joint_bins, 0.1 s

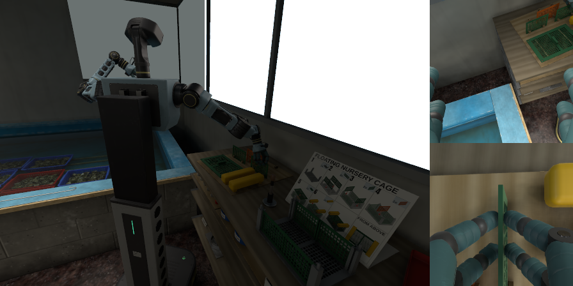R joints 18 53 -21 64 -144 89 43, 377 -595 96, -26 -34 -90, -67 74 -9, 1, tips 18 -8 131, 19 9 131, -19 10 132, -19 -9 131. L joints 65 65 -21 95 -67 91 -131, 493 275 589, 37 -71 -60, -93 -33 -17, 112, tips 19 66 131, 19 -66 131, -19 -66 131, -19 66 131. Torso joints 891. Base. Camera -798 -545 641, 92 21 -34, 23 -97 2

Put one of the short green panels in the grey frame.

128 128 128 129 128 129 128 0 128 134 125 128 121 124 128 120 124 128 135 124 128 128 128 128 128 128 128 255 128 128 128 128 128 128 128 128 128 128 128 128 128 128 128 128
